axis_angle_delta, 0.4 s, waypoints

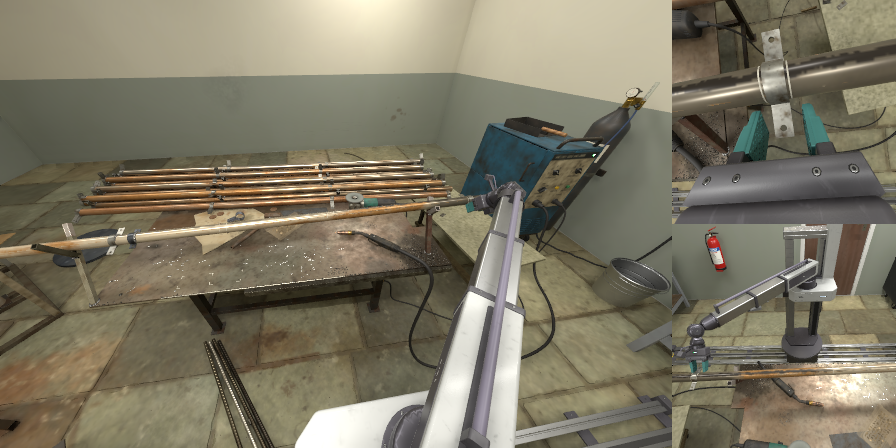R 754 -563 184, 64 2 -77, 4 -100 0, 43. Camera 40 158 747, 77 -11 -63, -14 -99 0

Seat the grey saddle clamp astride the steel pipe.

position: -3.5 -0.2 0.1; rotation: 0.60 -0.80 -0.01 0.3; gripper: 9.2
